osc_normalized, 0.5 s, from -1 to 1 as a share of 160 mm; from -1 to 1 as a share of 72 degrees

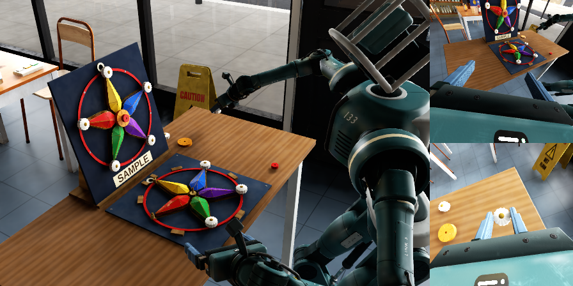R 532 -586 84, 57 -41 -71, -58 -82 1, 37. L 437 421 289, 50 -79 -36, -87 -48 -13, 110. Base. Camera 361 1120 975, 9 -84 -53, -100 -10 -1

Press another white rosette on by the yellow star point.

[0.231, 0.723, 0.008, 0.005, 0.000, 0.177, 0.50, 0.000, 0.000, 0.000, 0.000, 0.000, 0.000, -1.00, 0.000, 0.000, 0.000]
